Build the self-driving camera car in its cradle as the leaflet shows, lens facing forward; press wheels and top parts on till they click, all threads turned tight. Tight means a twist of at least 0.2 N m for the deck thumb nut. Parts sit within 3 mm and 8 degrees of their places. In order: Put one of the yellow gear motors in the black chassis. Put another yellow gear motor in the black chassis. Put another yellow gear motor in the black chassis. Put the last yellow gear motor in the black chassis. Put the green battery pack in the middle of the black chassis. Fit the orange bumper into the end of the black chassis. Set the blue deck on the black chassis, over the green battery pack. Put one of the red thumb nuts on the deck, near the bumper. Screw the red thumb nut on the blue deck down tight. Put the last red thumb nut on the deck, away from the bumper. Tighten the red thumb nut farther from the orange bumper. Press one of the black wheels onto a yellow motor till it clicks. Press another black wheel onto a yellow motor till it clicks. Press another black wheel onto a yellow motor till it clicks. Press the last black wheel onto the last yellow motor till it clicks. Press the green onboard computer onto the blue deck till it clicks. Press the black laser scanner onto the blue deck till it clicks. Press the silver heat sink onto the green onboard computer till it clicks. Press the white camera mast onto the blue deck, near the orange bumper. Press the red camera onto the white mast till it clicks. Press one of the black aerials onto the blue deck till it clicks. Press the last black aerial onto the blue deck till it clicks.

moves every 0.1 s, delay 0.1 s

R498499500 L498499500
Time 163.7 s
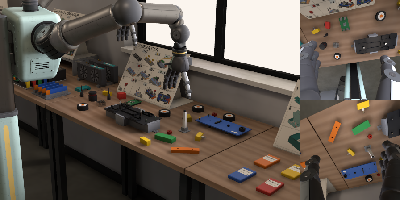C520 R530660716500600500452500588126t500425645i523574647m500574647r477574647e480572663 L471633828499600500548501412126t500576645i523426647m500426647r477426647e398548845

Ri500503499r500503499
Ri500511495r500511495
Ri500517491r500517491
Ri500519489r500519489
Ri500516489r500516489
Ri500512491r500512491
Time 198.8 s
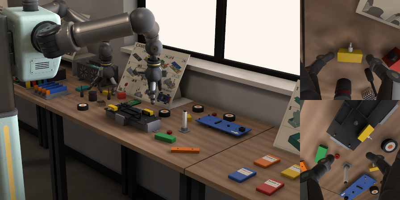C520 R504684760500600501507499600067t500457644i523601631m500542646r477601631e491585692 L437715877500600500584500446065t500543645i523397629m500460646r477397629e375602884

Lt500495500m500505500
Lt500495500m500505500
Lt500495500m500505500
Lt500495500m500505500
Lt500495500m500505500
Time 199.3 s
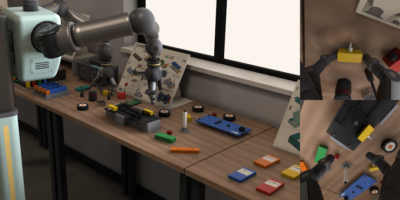C520 R504684760500600501507499600067t500457644i523601631m500542646r477601631e491585692 L437715877500600500584500446051t500536645i523397629m500467647r477397629e375602884

Lt500495500m500505500
Lt500494499i500501501m500509498r500501501
Lt500481495i500504504m500529490r500504504
Lt500469489i500506505m500545479r500506505
Lt500466486i500507506m500548474r500507506
Lt500464486i500508506m500549474r500508506
Lt500465486i500505504r500505504
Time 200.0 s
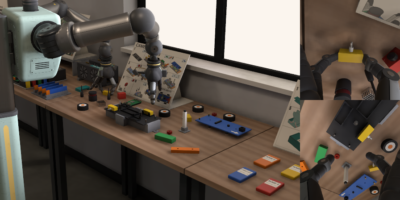C520 R504684760500600501507499600067t500457644i523601631m500542646r477601631e491585692 L437716877500600500584500446043t500532644i523404635m500471646r477404635e375602884

Li500504503r500504503
Li500504503r500504503
L500493499
L500482498
L503470491500501500500
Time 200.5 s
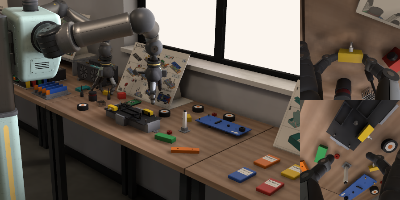C520 R504684760500600501507499600067t500457644i523601631m500542646r477601631e491585692 L437715877500600500584500446043t500532644i523411640m500471646r477411640e375602884

L507462481500502500500
L510463471500502500500
L514470462500503500500
L516478457500504501500e526487489
L517482455500504501500e532488485
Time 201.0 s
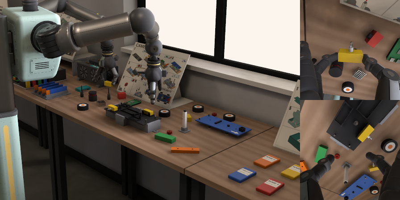C520 R504683760500600501507499600067t500457644i523601631m500542646r477601631e491585692 L442698865500600500582500443043t500532644i523412641m500471646r477412641e377594882

L517486454500504500500e532491484
L517488454500504500500
L518491453500504500500
L518495452500504500500
L517499453500504500500
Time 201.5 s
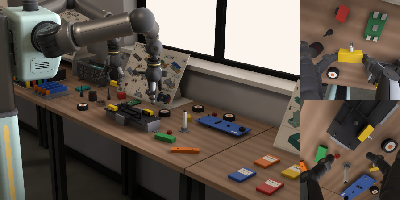C520 R504684760500600501507499600067t500457644i523601631m500542646r477601631e491585692 L452691840499600501577501437043t500532644i523412641m500471646r477412641e394589874

L517502453500504500500
L517504453500504500500
L517506455500504500500
L516507457500504500500e530504468
L514508461500503500500
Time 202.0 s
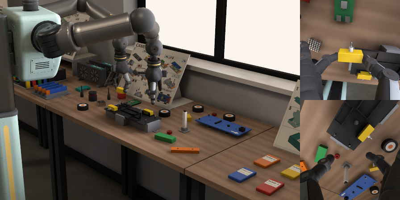C520 R504684760500600501507499600067t500457644i523601631m500542646r477601631e491585692 L462692815499600501572502431043t500532644i523412641m500471646r477412641e413591859

L510511472500502500500
L505515483
L501513494
L499506499
hold
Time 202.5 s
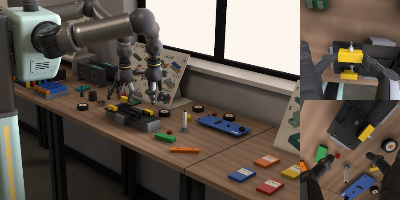C520 R504684760500600501507499600067t500457644i523601631m500542646r477601631e491585692 L467699802498600502570502429043t500532644i523412641m500471646r477412641e422595849

hold
hold
hold
hold
L499498502
hold
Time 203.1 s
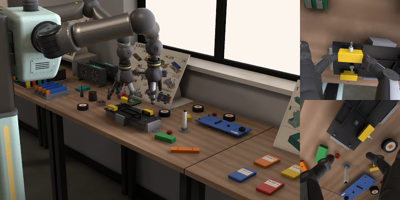C520 R504684760500600501507499600067t500457644i523601631m500542646r477601631e491585692 L467699802498600501570502429043t500532644i523412641m500471646r477412641e422595849

L499499501500501500500
hold
hold
L500503498500500499500
L501507497500500498500
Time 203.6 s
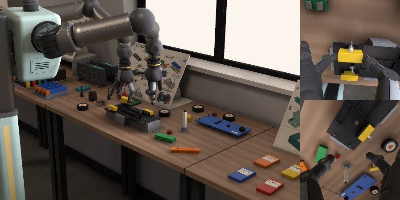C520 R504684760500600501507499600067t500457644i523601631m500542646r477601631e491585692 L467699802499600501569502428043t500532644i523412641m500471646r477412641e422595849

L499507498
L498506498
L498507499
L498508500
L498505500
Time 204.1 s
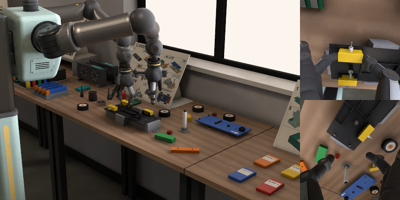C520 R504684760500600501507499600067t500457644i523601631m500542646r477601631e491585692 L468704801500600501570501428043t500532644i523412641m500471646r477412641e423598848

hold
hold
L498500500500501500500t500473491m500539483
Lt500491498m500515497
Lt500501500m500500501
hold
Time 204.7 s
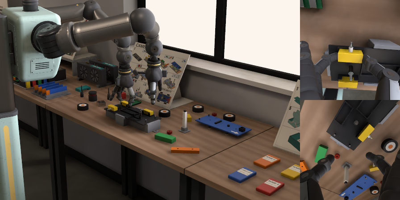C520 R504684760500600501507499600067t500457644i523601631m500542646r477601631e491585692 L467704801500600501569501428045t500532644i523412641m500470646r477412641e423599848

Lm500500499
L498498500t500501500m500500499
L499491500t500502500m500498499
L499483500t500507500i500495497m500493500r500495497
L498479500t500508500i500494496m500492500r500494496
L499480500t500505500i500489491m500494500r500489491
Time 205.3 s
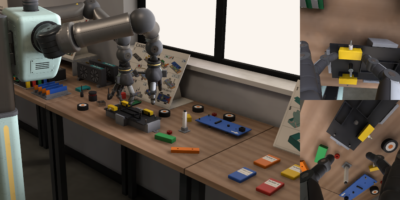C520 R504684760500600501507499600067t500457644i523601631m500542646r477601631e491585692 L467701801500600501569501428052t500536644i523411640m500466646r477411640e422596849

L499487500i500491493m500498500r500491493
Li500492493r500492493
Li500495496r500495496
Li500498498r500498498
L499498502t500502500i500496497m500498500r500496497
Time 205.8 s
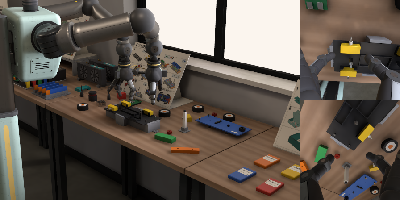C520 R504684760500600501507499600067t500457644i523601631m500542646r477601631e491585692 L467696801500600501569501428062t500540644i523400632m500461646r477400632e421593849

L496489510t500505500m500495500
L494481520t500507500i500498498m500493500r500498498
L490481535
L487486547
L485490553
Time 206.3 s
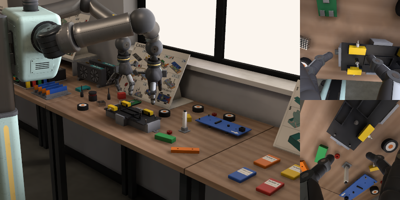C520 R504684760500600501507499600067t500457644i523601631m500542646r477601631e491585692 L465690810500600502569501428073t500546644i523397629m500455646r477397629e415589856

L485491554499500500500e468493528
L485491554e467491525
L486491552e469495522
L488492544e474497517
L491493535500500500500
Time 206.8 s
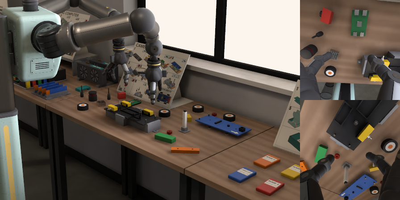C520 R504684760500600501507499600067t500457644i523601631m500542646r477601631e491585692 L458685839500600500569500427076t500547644i523397629m500454646r477397629e397585871

L495496519
hold
hold
L499499499
hold
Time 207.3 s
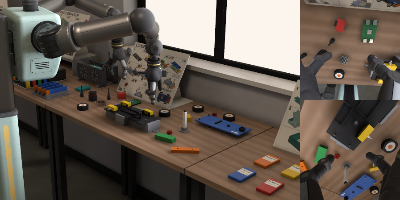C520 R504684760500600501507499600067t500457644i523601631m500542646r477601631e491585692 L455683848500600500569500427076t500547644i523397629m500454646r477397629e391585874

R499494500e501496503 L499494500e503496499
R499486500e501489503 L499487499e503488499
R499482499e500484503 L499482499e503483499
R499484499e500485503 L499483499e503485499
R499489499e500491503 L499489499e503491499
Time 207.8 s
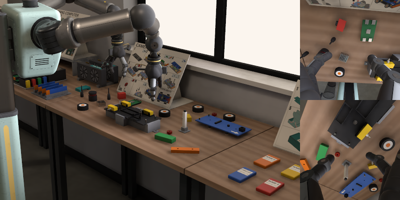C520 R504679760500600501507499600067t500457644i523601631m500542646r477601631e491580692 L455679849500600500569500427076t500547644i523397629m500454646r477397629e391580874

hold
hold
hold
hold
hold
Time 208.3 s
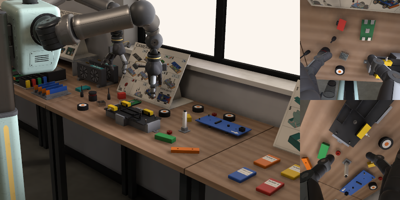C520 R504676760500600501507499600067t500457644i523601631m500542646r477601631e491578692 L455676848500600500569500427076t500547644i523397629m500454646r477397629e391577874

B503498500
B510491500
B519482500
B528474500
B537467500
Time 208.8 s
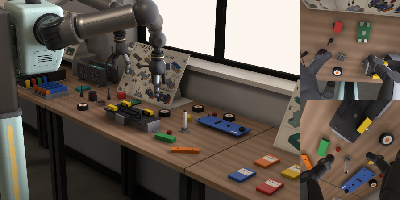C520 R510676759501600500507500600067t500457644i523601631m500542646r477601631e497578691 L462676847501600500569499428076t500547644i523397629m500454646r477397629e397577873

B542462500
B545459500
B545458500
L497498500500500500500 B545459500
B542463500
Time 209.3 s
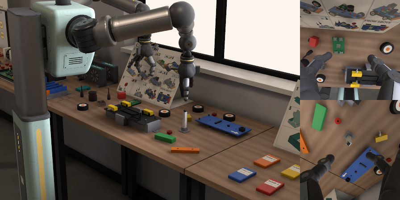C520 R543676751500600501507499600067t500457644i523601631m500542646r477601631e527578683 L494676839500600500569500427076t500547644i523397629m500454646r477397629e427577866

B537467500
B529473500
B522480500
B512489500
hold
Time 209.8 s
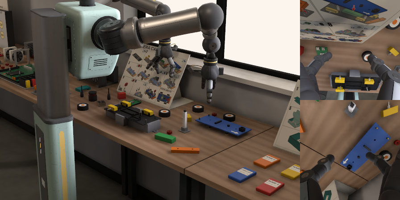C520 R565677745500600501507499600067t500457644i523601631m500542646r477601631e551578677 L517676834500600500569500427076t500547644i523397629m500454646r477397629e451577860

hold
hold
hold
hold
R501501499
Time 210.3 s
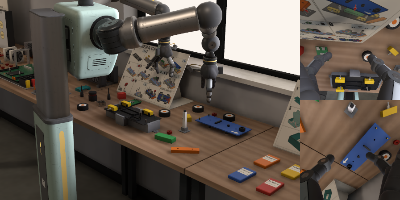C520 R564676746500600501507499600067t500457644i523601631m500542646r477601631e552578677 L516676834500600500569500427076t500547644i523397629m500454646r477397629e452577860

hold
hold
hold
hold
R494507511
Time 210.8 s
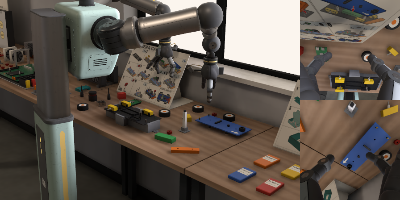C520 R564676746500600501507499600067t500457644i523601631m500542646r477601631e552578677 L516676834500600500569500427076t500547644i523397629m500454646r477397629e452577860

R488515523
R483521532
R480523538
R479525540e498516546
R479526540500500500500
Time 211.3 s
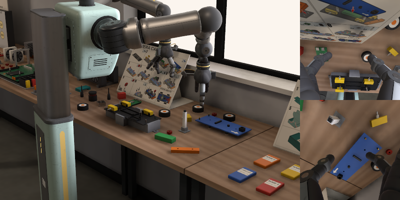C520 R557686761500600500507500600067t500457644i523601631m500542646r477601631e553584691 L516676834500600500569500427076t500547644i523397629m500454646r477397629e452577860

R479525539
R480525537
R483524533
R484523528
R489522518e491515524
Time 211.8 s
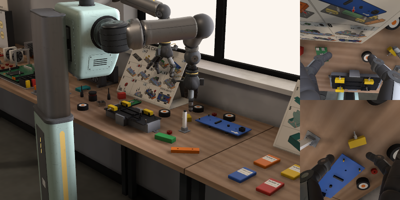C520 R546701782500600500508500600067t500457644i523601631m500542646r477601631e549594714 L516676834500600500569500427076t500547644i523397629m500454646r477397629e452577860

R495519508
R498511502
hold
hold
hold
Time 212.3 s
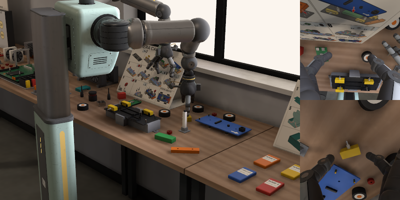C520 R544708786500600500507500600067t500457644i523601631m500542646r477601631e546599721 L516676834500600500569500427076t500547644i523397629m500454646r477397629e452577860

R500499499
hold
R500500499500497500500
R500501499500492500500
R501503499500488500500
R502506500500484500500
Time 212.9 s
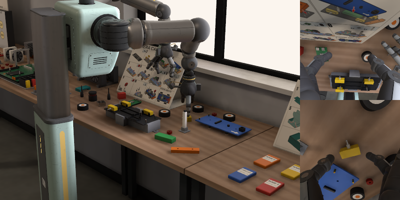C520 R545708786500600500502500600067t500457644i523601631m500542646r477601631e546599721 L516676834500600500569500427076t500547644i523397629m500454646r477397629e452576860

R502510500500486499500
R500516499500492499500
R499515498500497500500
hold
R500500499
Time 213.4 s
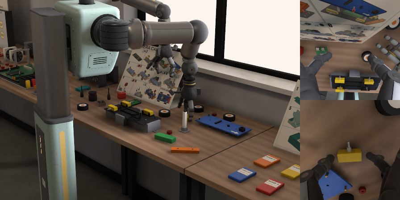C520 R545714786500600500483500598067t500457644i523601631m500542646r477601631e545602723 L516676834500600500569500427076t500547644i523397629m500454646r477397629e452577860

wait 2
Rt500504500i500502498m500496500r500502498
Rt500505500m500495500
Rm500495500
Rt500505500m500495500
Rt500505500m500495500
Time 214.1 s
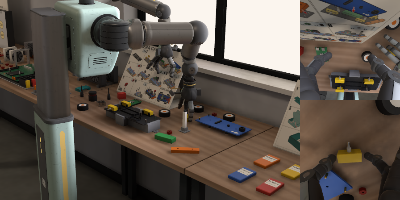C520 R545715786500600500483500599058t500461645i523600632m500537646r477600632e545602723 L516676834500600500569500427076t500547644i523397629m500454646r477397629e452576860

Rm500495500
Rt500504500m500495500
Rt500504500m500496500
Rt500504500m500495500
Rt500505499m500491498
Rt500518495i500499500m500472491r500499500
Rt500531489i500497503m500456479r500497503
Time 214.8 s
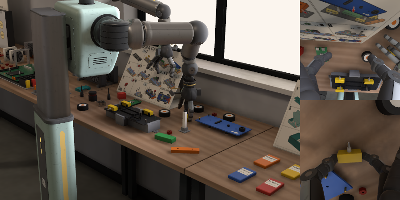C520 R545715786500600500483500599047t500466645i523600632m500531646r477600632e545602723 L516676834500600500569500427076t500547644i523397629m500454646r477397629e452576860

Rt500534487i500495504m500453475r500495504
Rt500535486i500495504m500452474r500495504
Ri500495504r500495504
Ri500495503r500495503
hold
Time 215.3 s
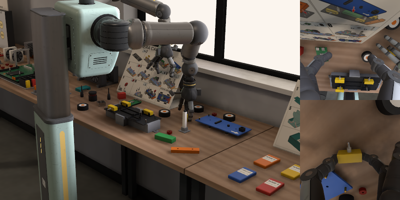C520 R545715786500600500483500599043t500468644i523591639m500529646r477591639e545602723 L516676834500600500569500427076t500547644i523397629m500454646r477397629e452576860

Ri500497502r500497502
Ri500494503r500494503
hold
R500499498
Ri500495502r500495502
Ri500495502r500495502
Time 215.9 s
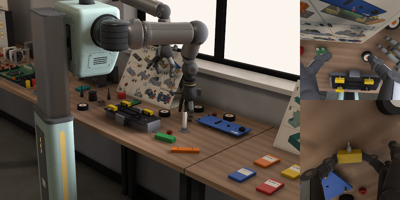C520 R546715786500600500483500599043t500468644i523583643m500529646r477583643e545602723 L516676834500600500569500427076t500547644i523397629m500454646r477397629e452576860

hold
R499497499
R498487499500499500500
R495476497
R487467493500497500500
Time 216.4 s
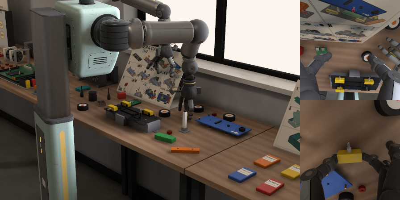C520 R545711786500600500482500598043t500468644i523579644m500529646r477579644e545601723 L516676834500600500569500427076t500547644i523397629m500454646r477397629e452577860

R477462489500494500500
R467466486500491500500
R461473483500490501500
R458480481500489501500
R457484481500488501500e500488495
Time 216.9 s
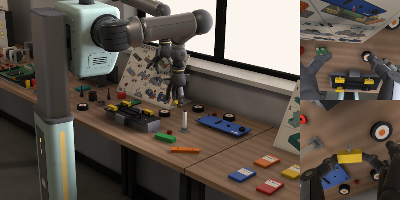C520 R529694779500600500468500595043t500468644i523579644m500529646r477579644e548590716 L516676834500600500569500427076t500547644i523397629m500454646r477397629e452577860

R455488481500488501500e498490500
R454491481500488500500e498494503
R454495481500488500500e497498508
R454500479500488501500e496501510
R455502480500488501500e494504515
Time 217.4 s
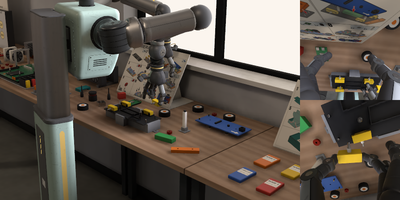C520 R505690769500600501447499585043t500468644i523579644m500529646r477579644e547586716 L516676834500600500569500427076t500547644i523397629m500454646r477397629e452577860

R457505481500489501500e492507518
R460507483500490501500e492508519
R465509485500491501500
R477512490500494500500
R489515494500497500500
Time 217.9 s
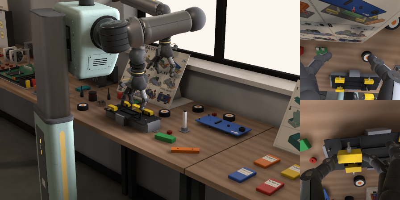C520 R484694760499600501432498573043t500468644i523579644m500529646r477579644e542589727 L516676834500600500569500427076t500547644i523397629m500454646r477397629e452577860

R496510497
hold
hold
hold
R498504499
R498509499499500499500
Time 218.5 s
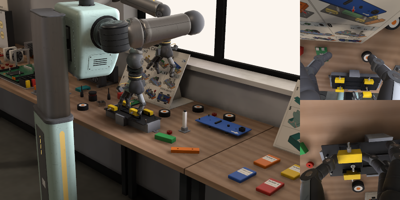C520 R482698759498600501431498572043t500468644i523579644m500529646r477579644e541593729 L516676834500600500569500427076t500547644i523397629m500454646r477397629e452577860

R500510499
R501508500
R500508500
R500508499
hold
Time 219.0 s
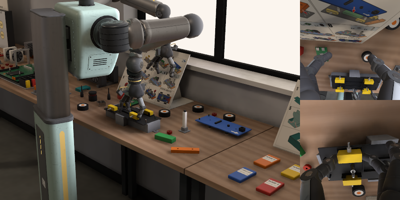C520 R482703759499600500431500572043t500468644i523579644m500529646r477579644e540597731 L516676834500600500569500427076t500547644i523397629m500454646r477397629e452577860

hold
R500501499500501500500t500526491m500461483
R500500499t500509498m500485497
Rt500499500m500500501
hold
